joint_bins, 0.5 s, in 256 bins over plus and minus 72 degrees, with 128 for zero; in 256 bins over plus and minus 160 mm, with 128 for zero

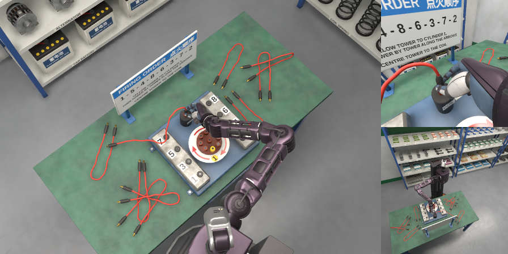R joints 99 98 -123 116 17 -39 141, 453 -440 134, 65 31 -69, 43 -90 -1, 1, tips 16 31 104, 14 53 105, 5 38 53, -8 36 47, -18 35 42. Torso joints 653. Base. Camera 54 156 1744, 20 -32 -93, -83 -56 1

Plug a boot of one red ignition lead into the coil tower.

128 129 132 129 134 127 122 0 128 128 128 128 128 128 128 128 128 128 128 128 128 128 128 128 128 128 128
